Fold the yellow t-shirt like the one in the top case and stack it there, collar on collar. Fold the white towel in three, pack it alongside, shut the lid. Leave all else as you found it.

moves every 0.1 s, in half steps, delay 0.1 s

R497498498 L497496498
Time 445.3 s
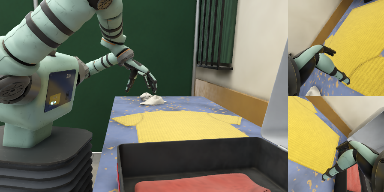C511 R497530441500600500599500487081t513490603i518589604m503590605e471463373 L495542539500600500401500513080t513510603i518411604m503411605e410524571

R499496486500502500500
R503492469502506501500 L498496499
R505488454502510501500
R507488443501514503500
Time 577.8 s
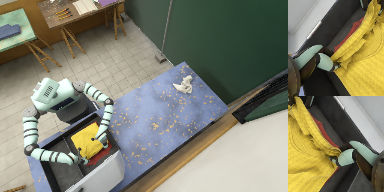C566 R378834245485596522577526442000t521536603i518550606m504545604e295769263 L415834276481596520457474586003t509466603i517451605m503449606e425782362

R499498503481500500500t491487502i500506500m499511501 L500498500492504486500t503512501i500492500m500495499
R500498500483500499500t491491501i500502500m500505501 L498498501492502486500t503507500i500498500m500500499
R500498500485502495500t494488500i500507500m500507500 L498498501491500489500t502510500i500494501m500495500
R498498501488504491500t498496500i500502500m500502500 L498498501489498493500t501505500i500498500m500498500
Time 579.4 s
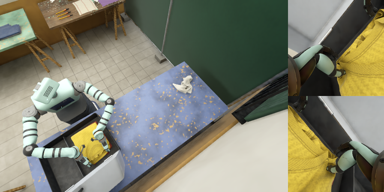C566 R385835237510599487567484428044t512511604i518568605m503568605e294771263 L422835267509599486445516582044t513489604i518432606m503432605e426789364

R512500486493508492500 L510500482491494493500t500499500
R512500488494508494500 L509500483495494496500t500498500i500501500
R512500488495506496500 L510500485496492498500t500499500m500501500
R509500488496506498500t500503500i500497500m500497500 L508500486495492496500t500497500i500503500m500503500
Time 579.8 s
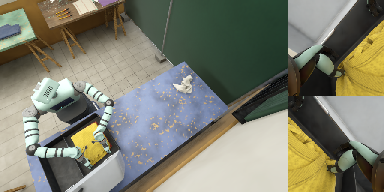C566 R389836234514597482562477425043t512511604i518567605m503567605e298774264 L425836263513598482442522578043t513489604i518433606m503432605e424790361

R505498492t501505500m500498500 L504500491t500495500i500503500m500502500
R502498496499500498500t501516498i500490499m500495499 L504498495t501485498i499510498m500505499
R502498496498500497500t500503500i500496500m500496500 L502496496497500499500t500497500i500504500m500504500
R501498497t500504500i500496500m500497500 L501498497t500496500i500504500m500503500
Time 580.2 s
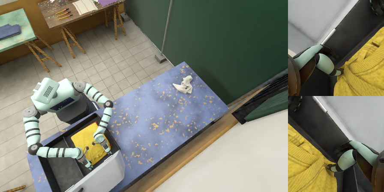C566 R390836232515597480560475424029t513521604i518560605m503563605e299775264 L427837260515597481440524576029t513480604i517440605m503436605e423791360

R501498497497500499500t501514496i500489497m500493498 L502498499499500498500t501486497i500511498m500507499
R501496497t500501500i500498500m500496500 L502494499t500499500i500503500m500504500
R500478500501500502500t500507499i500494499m500497500 L498476501501500502500t500494499i500505499m500503500
R498456504505500504500t501516495i499488497m500494499 L497456502502500503500t499506502i500496501
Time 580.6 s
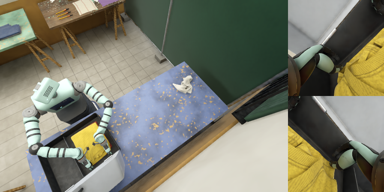C566 R391836231515597479560474424017t513526603i518555604m504557604e299774265 L427836260516597480440525576017t513474603i518446604m503442605e423790360

R497446507507500503500t500495502i500503501m500501501 L496448505505500504500e501468495
R495446508505500504500 L495446508507500503500e501466495
R486446511505500504500t499487503 L494444517507500503500e505470504
R475444517505500504500 L490444527505500504500e509472511
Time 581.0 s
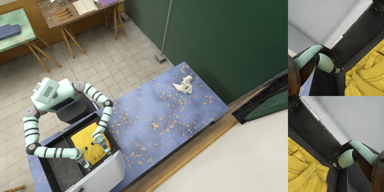C566 R390825232512598483561479423019t513525604i518555605m503557605e297766264 L427825261513598484440521577022t513478605i518443605m503442605e424783360

R473444521505500504500 L489444532505500504500e511470514
R472444519505500504500 L489446532505500504500e510470513
R472444516507500503500 L490444529505500504500
R475448517505500504500 L490448527505500504500
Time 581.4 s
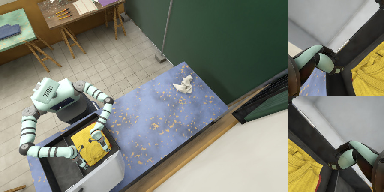C566 R384813236510599486561483423023t513522604i518557605m504557605e291757264 L425814267510599487439517577023t513478605i518443605m503442605e427776364

R484468512 L492468518
L496486509503500501500
R498496501503500501500
L500498500
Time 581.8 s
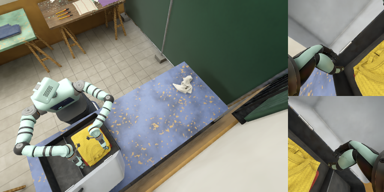C566 R382808238508599488561485422023t513522604i518557605m503557605e290755264 L423808270508599489439514578023t513478605i518443605m503442605e428773366

hold
hold
hold
hold
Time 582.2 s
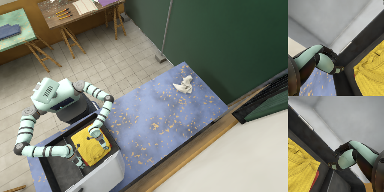C566 R382808238508599488561486422023t513522604i518557605m503557605e290755264 L423808270508599489439514578023t513478605i518443605m503442605e428773365

R497498502
hold
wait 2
R499512510501500502500 L494512506501502502500
R499528517502498503500 L488530512504504502500
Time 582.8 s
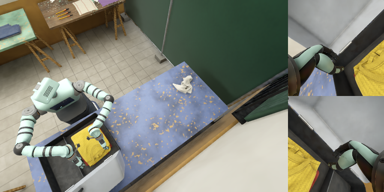C566 R382809238507599489561487422023t513522604i518557605m503557605e290755264 L423810271508599489439513578023t513478605i518443605m503442605e428774366

R499542522505496504500 L487544513507504503500
R500550523507494503500 L485550514507504503500
R499558522506494506500 L485558514505504504500
R500562519506494506500 L488560512506506506500
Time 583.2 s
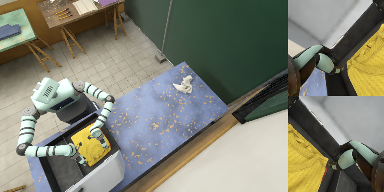C566 R382821243504600493565492424023t513522604i518557605m503557605e292760263 L420822273505600494441508581023t513478605i518443605m503442605e428780367

R500560516508496505500 L490560511508506505500
R497556511508496505500 L492558507508506505500
R497550507505496504500 L495548503505504504500
R498538504504496502500 L497536502504502502500
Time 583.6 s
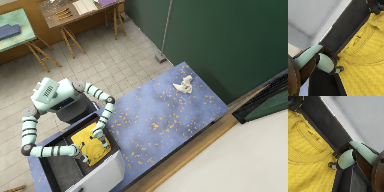C566 R382834245500600498567498426023t513522604i518557605m504557605e294767263 L419835275501600498445502583023t513478605i518443605m503442605e428786367

R499520498 L500520500504502502500
R500504493 L501504495
R499498491500500500500 L503498493
R499500491 L505500492
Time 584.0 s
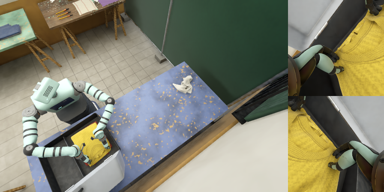C566 R382837244500600499568500427024t513521604i518557605m504557605e295769263 L419837274500600500445500584024t512480605i518443605m503442605e427788366

R501498490 L506500490
R500498488 L504498491
R500500488 L504498491t501498499i500499501
R501498490 L504500491t501497499
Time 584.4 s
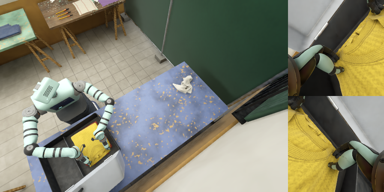C566 R382837242500600499568500427024t513521604i518557605m504557605e295770263 L420838272500600500445499584025t512481605i518443605m503443605e426788364

R501498490 L505500492
R500500488 L505498492
R498500489 L504498491t501496499
R499500491 L502500492
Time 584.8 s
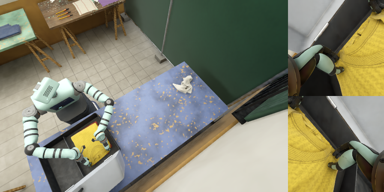C566 R383838239500600499568500427024t513520604i518557605m504557605e296771263 L422838270499600500445499584024t513480604i518443606m503443605e425788363

R498500489 L503500493i500500499
R499500491t499502500 L505498492t500497500
R499500494
Lt500499500i500501500
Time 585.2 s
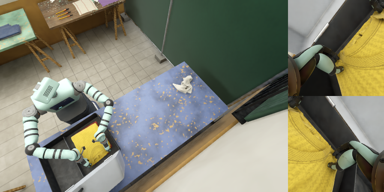C566 R383838237500600499568500427025t513520605i518557605m504557605e296771263 L423838268500600500445500584022t513478604i518443605m503443605e424788361

Rt498503500 Lt500494499i500505500m500502500
Lt501489497i500508498m500504499
Rt498503500
Rt498504499 Lt500495499i500503499m500502500
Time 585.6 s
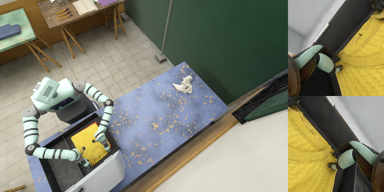C566 R383838237500600499568500427025t513520605i518557605m504557605e296771263 L423838268500600500445500584009t514470602i518450603m504446604e424788361

Lt500501501i500499501m500500501
Lt499504502
R498498501 L498498501i500498501
Li500499501m500501500
hold
L498498501
Lt500502501
R498498501496500498500 L498498501496500498500
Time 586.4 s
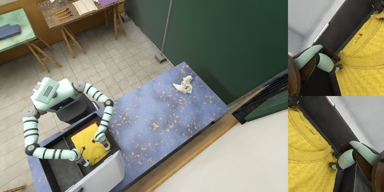C566 R383838237500600499568500427023t512522604i518557605m504557605e296771263 L423838268500600500445500584011t513471604i518448605m504447605e424788361

R499498498491500493500 L498496501490500494500
R497496499487500489500 L498496501485500490500
R498496501485500486500t499501500 L498496501484500489500i500501500
R500496500487498487500 L500496500485500490500e505504509
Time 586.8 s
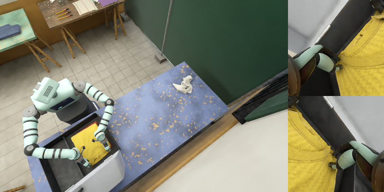C566 R383837237507599490568488427023t512522604i518557605m504557605e293771262 L423837268506599490446511583012t513473604i518448605m504447605e426790364

R501498495493500492500 L502498496491500493500
R502500492496500498500 L503498493496500498500m500501501
R503500493 L504500495
R503500493499500498500t500501499 L504500495m500501500
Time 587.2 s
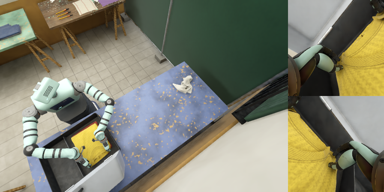C566 R384837235510599487568484428024t512521605i518557605m504557605e293772262 L424837266509599486446516583013t513474605i518449605m504448605e426790364

R504500491498500497500 L505500492499500498500
R503488493499500498500 L503488493
R502460499504500502500 L501458497503500501500
R500438504505500504500i500501500m500501500 L498438501505500504500
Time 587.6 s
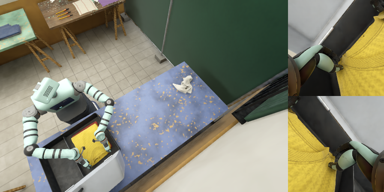C566 R385834234510599488567484428023t512522604i518557605m504557605e293770262 L425834265509599487446516583012t513474605i518449605m504448605e426788363

R495438508502502503500t500499501 L494438506t500501500i500498500m500498500
R490446511501502502500t500498501i500501500m500501500 L493446511503500501500t500503500i500496500m500496500
R485446514503502501500i500501500m500501500 L493448516504500502500t500506500i500492500m500493500
R480444517504504502500t501498500i500502500m500502500 L491444520t500503500i500496500m500496500
